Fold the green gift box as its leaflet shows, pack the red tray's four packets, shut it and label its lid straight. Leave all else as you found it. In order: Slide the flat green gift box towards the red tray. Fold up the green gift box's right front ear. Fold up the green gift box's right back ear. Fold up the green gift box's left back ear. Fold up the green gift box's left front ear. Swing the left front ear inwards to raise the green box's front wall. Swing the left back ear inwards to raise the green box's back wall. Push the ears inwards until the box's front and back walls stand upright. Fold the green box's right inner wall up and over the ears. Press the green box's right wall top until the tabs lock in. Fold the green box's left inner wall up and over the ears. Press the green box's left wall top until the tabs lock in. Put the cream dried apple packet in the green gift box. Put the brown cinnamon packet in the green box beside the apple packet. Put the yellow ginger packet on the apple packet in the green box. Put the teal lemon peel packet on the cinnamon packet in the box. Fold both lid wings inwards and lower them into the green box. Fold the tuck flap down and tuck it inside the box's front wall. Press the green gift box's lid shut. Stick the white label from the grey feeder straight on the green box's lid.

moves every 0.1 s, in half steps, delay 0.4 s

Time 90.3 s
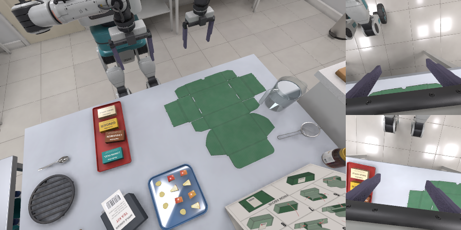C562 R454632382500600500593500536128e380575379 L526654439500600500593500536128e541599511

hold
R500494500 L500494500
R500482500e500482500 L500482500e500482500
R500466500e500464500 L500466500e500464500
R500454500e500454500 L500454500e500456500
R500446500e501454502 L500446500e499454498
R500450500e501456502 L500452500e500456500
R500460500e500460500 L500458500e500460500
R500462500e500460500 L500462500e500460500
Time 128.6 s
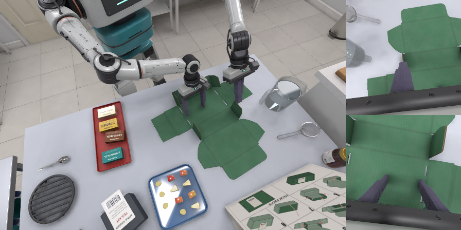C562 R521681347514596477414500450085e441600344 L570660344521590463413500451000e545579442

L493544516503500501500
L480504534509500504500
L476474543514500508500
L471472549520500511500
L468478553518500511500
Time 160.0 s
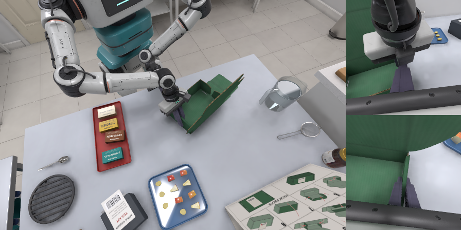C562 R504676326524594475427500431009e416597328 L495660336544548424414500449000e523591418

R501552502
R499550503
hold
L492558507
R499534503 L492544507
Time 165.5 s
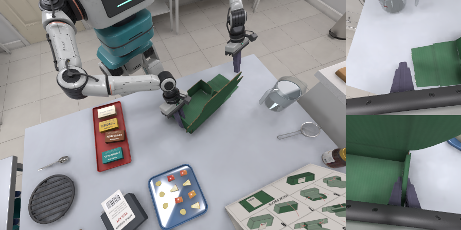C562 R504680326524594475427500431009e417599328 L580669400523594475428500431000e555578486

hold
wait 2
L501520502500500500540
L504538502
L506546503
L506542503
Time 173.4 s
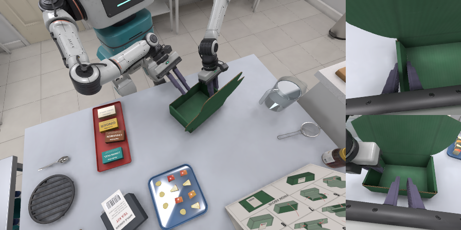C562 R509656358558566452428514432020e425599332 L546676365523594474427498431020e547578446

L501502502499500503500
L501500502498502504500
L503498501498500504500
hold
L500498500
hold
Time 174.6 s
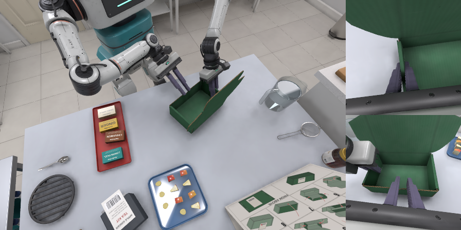C562 R509656358558566452428514432020e425598332 L546676365520594472427495431010e549578449

hold
hold
R513500511500500496480 L500502500502500496500
R531500526499500491500 L500504500508500493500
R552502542502502487500e548514532 L500506500506500494500
R568502554502502483500e566496543 L500508500
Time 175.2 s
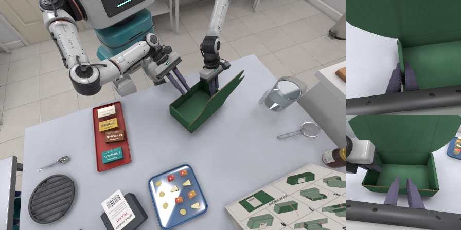C562 R509656358558566452428514432020e425599332 L546676365520594472427495431009e549578449

R571502556500500484500e574476550
R566502547498496488500e567466549
R551504533489486497500e549460537
R536504519480480509500e534464527
R529506511477476513500e523474519
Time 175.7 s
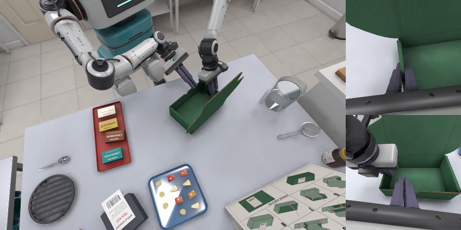C562 R522656368564560452429522433000e435600338 L546676365524594475427500431009e547578446

R527508510478476515500
R520514507482482513500
R515520505488488507500
R506528503495494503500
R501534502
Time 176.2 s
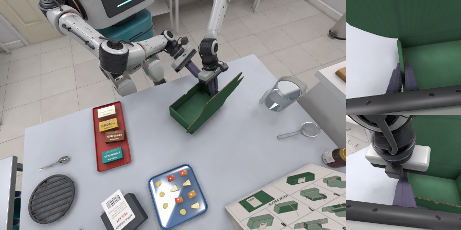C562 R533658375570555454440509421000e447591348 L547676365524594475427500431009e547578446

R498544504
R494554506
R492554507
hold
hold
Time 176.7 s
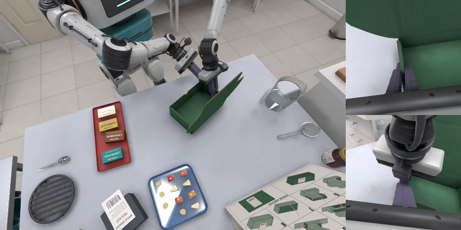C562 R537660375572552453445500416000e450591351 L547676365524594475427500431009e547578446

hold
L498506501501500502504
R493556508 L498508501
R493558508 L498512501
R492560509 L498518501
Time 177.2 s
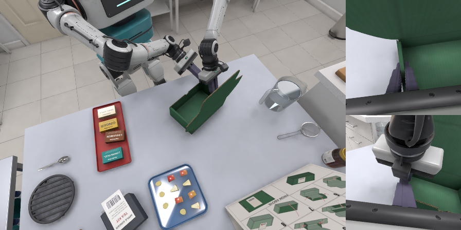C562 R537660374573549452445500416000e450593352 L547677365524594475427500431009e547578446

L498522501
L498528501
L498532501
L498536501503500501504
L498538501
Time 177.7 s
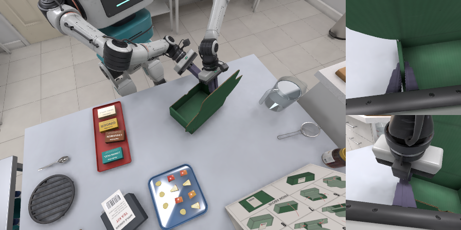C562 R537660374573548452445500417000e450594352 L547677365524594474427500431009e547578446

L498538501
L500538500
L500538500
L500540500
hold
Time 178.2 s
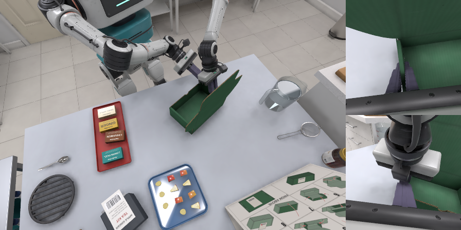C562 R537660374573548452445500417000e450594352 L547679365524594474427500431010e547580446

R493558508 L500534500
R493542508 L502524499
R493526508e501484497 L502514499
R496524505e502486499 L500512500
R499522503e500498500 L500510500
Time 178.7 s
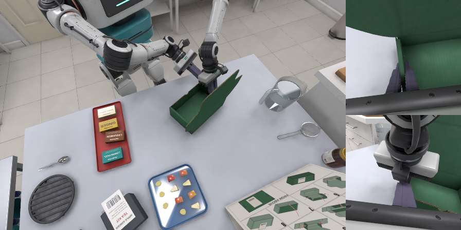C562 R537660375574547452445500417000e450594352 L546680365522594475427499431009e547581445

Re495506496
hold
hold
R496518500516508500500 L502510499499500498521
R491512501526516492500 L502508499
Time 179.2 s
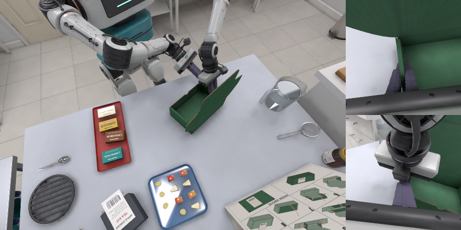C562 R536660375572552453445500416000e450591351 L546680365523594475427500431009e547581445

R490508499530518488500 L503506498
R489502497530520488500e488504486 L503504498
R487498498529520486500e496488493 L500500496
R485492497526520485500e491494489 L501498497
R463488496514512497500
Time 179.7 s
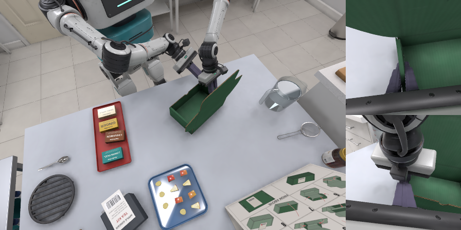C562 R535660376571554454440512421000e449593350 L546680365523594475427500431016e547580445

R439488494501504509500 L500496500
R427488477497498518500 L500496500
R425488458498496524500e456456456 L500494500
R422486441500496528500e442444448 L497484502
R421486430502496531500 L491468508
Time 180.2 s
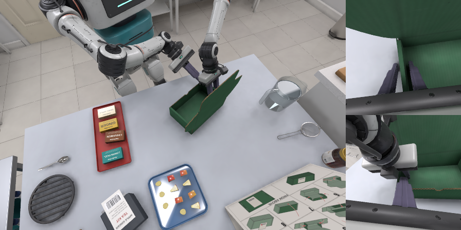C562 R528658375569557455431531434000e445593346 L547680365523594475427500431030e547580445

R427484420505498529500 L486446515
R434484413507498528500 L484428521e506452522
R439484413509498527500e404466461 L488422528e506446531
R439484413509498525500e404472470 L499424535
R431488420509494525500 L524440551
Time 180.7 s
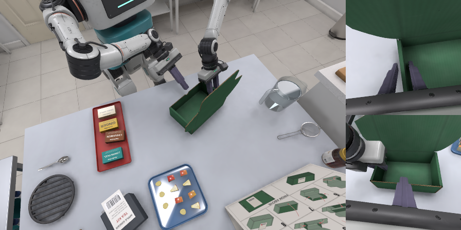C562 R508654361555571457428514432000e431582334 L546674366523594475427500431030e548578447

R423490429507488524500 L548452564
R412498456504478519500 L556456569
R404506481502470512500 L557450567504498502500
R402510498501466506500e377504506 L552440558
R403514507500464504500 L546432552505500504500
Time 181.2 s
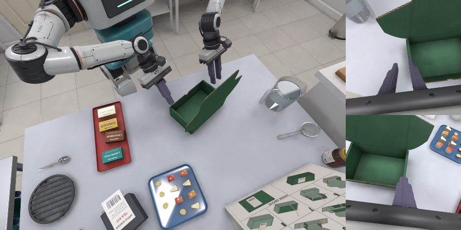C562 R489650338538586466429503429000e405572324 L547655376524594475427500431030e550566459

R404516513500464504500 L541428548507500505500
R404516513501464506500 L537432541507500505500e493480536
R406516512501464506500 L529448530e493482525
R404514513500464504500 L518466520503500501500
R404514513500464504500 L509484511
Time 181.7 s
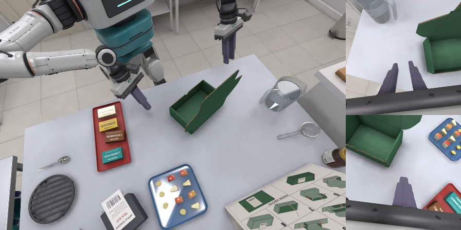C562 R464652335539589478453499412000e372572324 L561639393521595477427499431030e553562481

R404516513500462504500 L504494502
R404516513500462504500
R402516514500462504500
R401516513501462506500e438538600
R401516513501464506500
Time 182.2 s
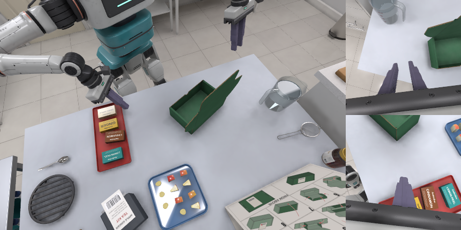C562 R438656339541591493485499401000e338582340 L566628399519596480427500431030e552558487

R408514513500466504500
R421512511500470504500
R453506506500480504500
R484502500
R497502499
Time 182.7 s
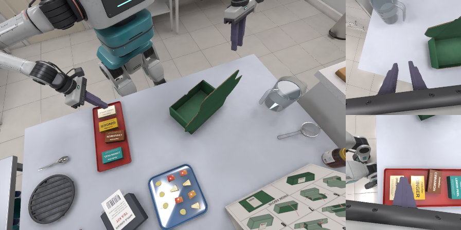C562 R411660343539592507519500402000e319593368 L567628399519596480427500431030e552559487

hold
R500500500500500500540
R502500499500500500540
R502500499500500500540
R500500500500500500540
R499500498500500500534
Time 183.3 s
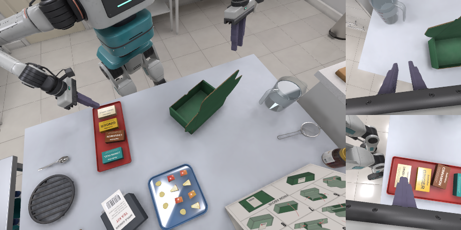C562 R403661344536593512530500405000e316594377 L567628399519596480427500431030e551558487

hold
R500504500e501508502
R506520503
R511538503500502500500
R515556505
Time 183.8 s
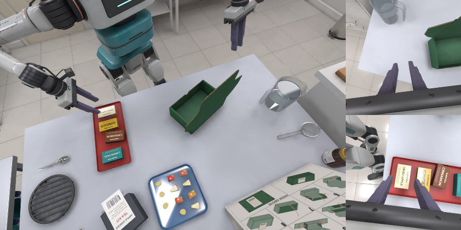C562 R403661344536593512530500405068e316593376 L567628399519596480427500431030e551558487

R516564507
R510556506e509478467
R505540501e507478473
R501520502e504486486
hold
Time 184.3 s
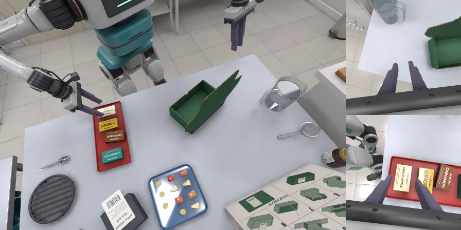C562 R405669344536593512530500405067e317593373 L567628399519596480427500431030e552558487

R500500500
hold
R500500500500502500496
hold
R500500500500500500500
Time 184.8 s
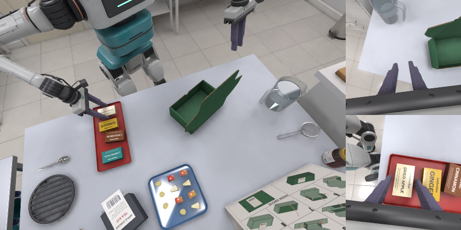C562 R406678345536593512530500405067e319589368 L567628399519596480427500431030e551558487

hold
R500500500500500500496
hold
R500500500500500500496
hold
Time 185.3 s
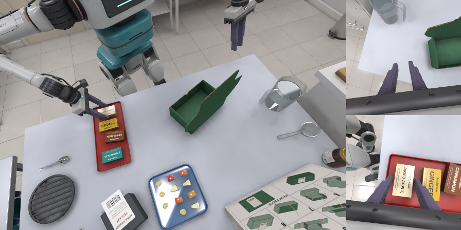C562 R407678345536593511529500404063e318589368 L567628399519596480427500431030e551558487

R500500500500500500496
hold
R500500500500500500496
hold
R500496500
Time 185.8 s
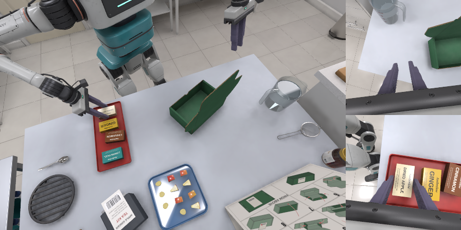C562 R407678345536593511529500404052e319589368 L567628399519596480427500431030e551558487

R500482500
R499462498
R496434498
R496414498e489508529
R516406500500506500500e498512508
R544412500500512500500
R583442492500520500500
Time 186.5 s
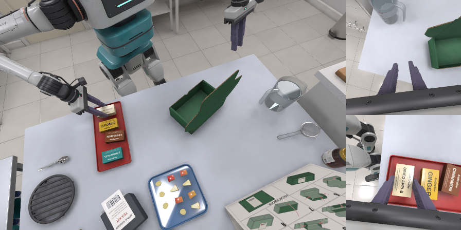C562 R406674345536593511529500404051e318589369 L567628399519596480427500431030e551558487

R617476484502526499500
R634494492502530499500
R636498508499532498500
R629500523499532498500
R623500533499532498500e644464401
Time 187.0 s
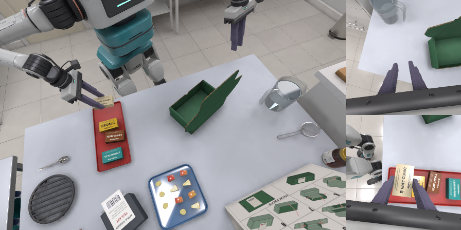C562 R415652344536593507520500402051e320589364 L567628399519596480427500431030e551558487

R623500526501532497500e660466422
R626498515499532498500e662472442
R629500512501532497500e664484464
R628502510499532498500e662490486
R629500509499530498500e653492502
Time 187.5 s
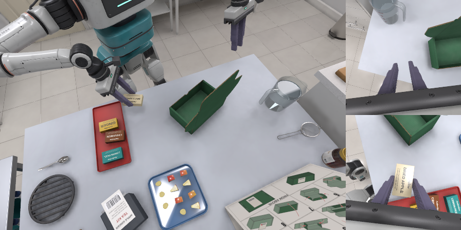C562 R450651347536593497491500400051e353579330 L567628399519596480427500431030e551559487

R628500510499530498500e643498517
R628500510499532498500e641500532
R627500508499532498500e631504543
R629500507498532497500e623510554
R627502508498532497500e616512565
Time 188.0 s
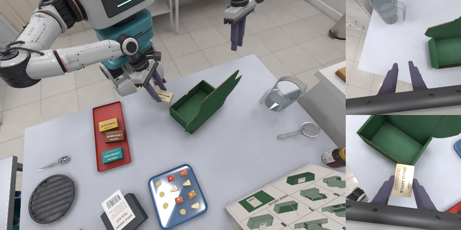C562 R484651351534593486463500407051e398574322 L567629399519596480427500431030e551559487

R621510507499530498500
R609526505499526498500
R573556499499516498500
R537582493498508497500
R516590488
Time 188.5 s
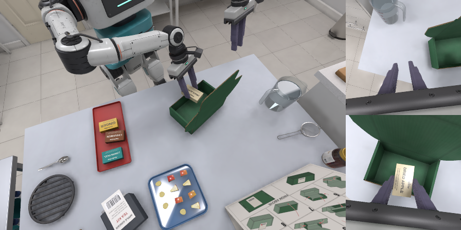C562 R518652354528593477437500422051e433575335 L567629399519596480427500431030e551558487

R507586489
R503566494
R501544497
R499522498
hold
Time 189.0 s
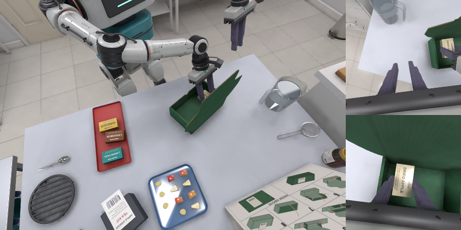C562 R535667354525593473427500432051e449587349 L567628399519596480427500431030e551559487

hold
hold
hold
R500498500
hold
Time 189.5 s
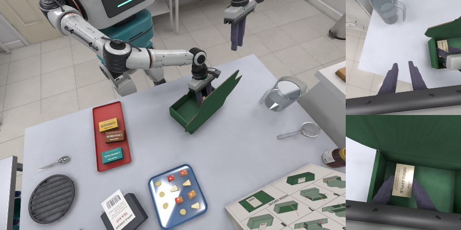C562 R536678353526593473427500432051e449593351 L567628399519596480427500431030e551559487

R499498503
hold
R500498500
hold
R500500500500500500510
R500500500500500500507
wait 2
R500498500
R500484500
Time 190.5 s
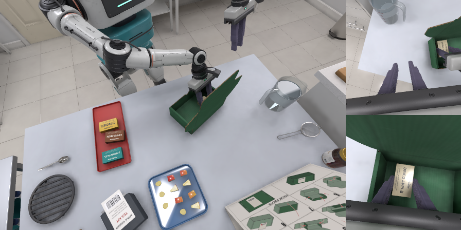C562 R536677354526593473427500432051e449593351 L567628399519596480427500431030e551559487

R498464501
R496438505
R488420507
R463418500500504500500
R436430488501510502500
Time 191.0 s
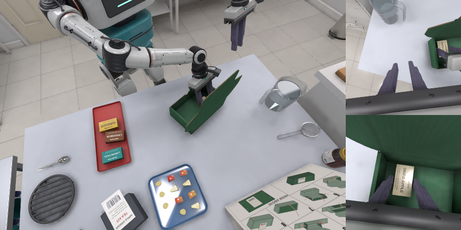C562 R536675354526593473427500432058e449592351 L567628399519596480427500431030e551559487

R409462474501514502500
R390492461501518502500e424474440
R380506456501520502500
R380508456501520502500
R381510457501520502500
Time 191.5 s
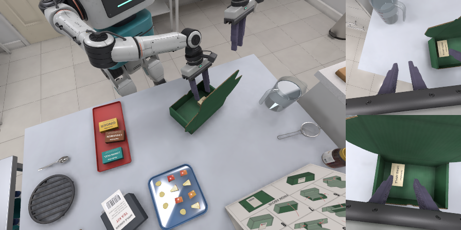C562 R525656353525593472424501435058e443580343 L567628399519596480427500431030e551559487

R378512457499520503500
R378510457499520503500
R381508457501520502500e398494475
R380510456501520502500e393496483
R379510458499520503500e387502488
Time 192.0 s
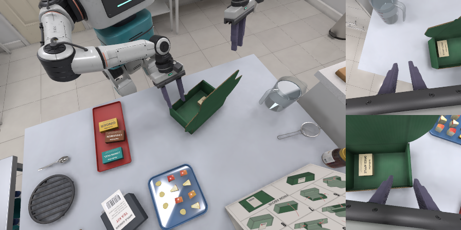C562 R494657341520593468414501449058e420576328 L567628399519596480427500431030e552559487

R381508457499522503500e386506498
R381508457501520502500e381508510
R381506457501520502500e376512520
R382506459499520503500e379514530
R393508462499518503500e390514538
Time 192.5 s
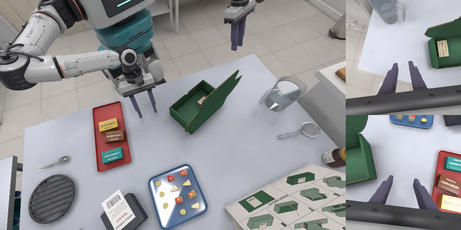C562 R461659330514593465406501466058e391576322 L567628399519596480427500431030e552558487

R408506468500516500500e407514544
R432504477500512500500
R453502483499508503500
R478502490
R494500497
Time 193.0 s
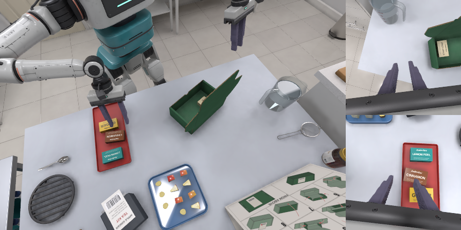C562 R431660319507593463402501483058e357579328 L567628399519596480427500431030e551558487

hold
hold
R500500500500500500540
R500500500500500500540
R500500500500500500540
R500500500500500500540
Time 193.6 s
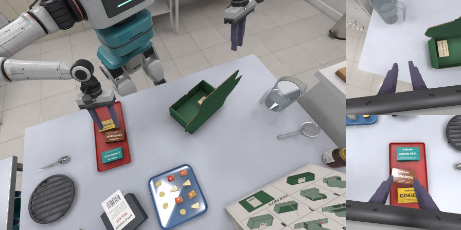C562 R422661316504593463401500488058e346581334 L567628399519596480427500431030e551559487

R500500500500500500540
R500500500500500500529
hold
hold
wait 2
R502504499
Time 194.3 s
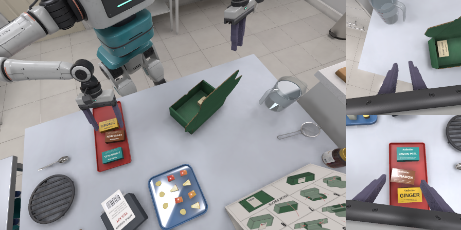C562 R422661316504593463401500488098e346581334 L567628399519596480427500431030e551559487

R501520495
R500538488
R502556483500498500500
R501566481
R499556487
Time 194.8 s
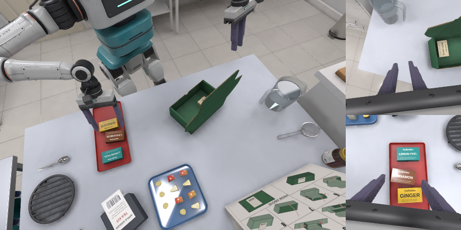C562 R423661316505593463401500488103e347581334 L567628399519596480427500431030e551559487

R500540496
R500520500
hold
hold
R500500500500498500496
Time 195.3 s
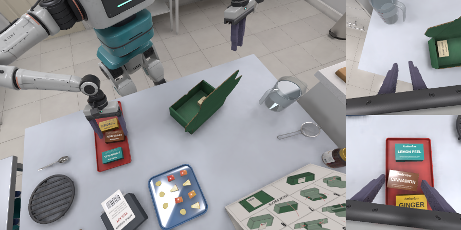C562 R423676312504593463401500487103e350584332 L567628399519596480427500431030e551559487

hold
hold
hold
R500500500500500500496
hold
R502500499500500500496
